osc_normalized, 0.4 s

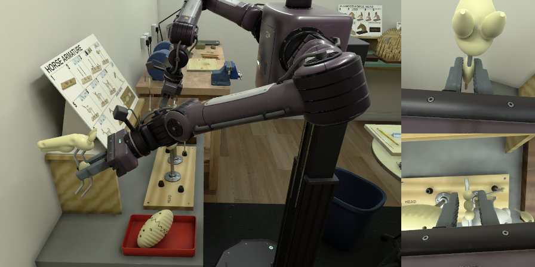R 465 -126 226, 33 -1 -94, -3 -100 0, 27. L 612 351 294, 89 17 -42, 19 -98 0, 14. Base. Camera 390 921 705, -6 -87 -49, -100 6 2

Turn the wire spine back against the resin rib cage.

[0.000, -0.002, -0.006, 0.000, 0.000, 0.000, 1.00, 0.000, 0.000, 0.000, 0.000, 0.000, 0.000, 1.00, 0.000, 0.000, 0.000]
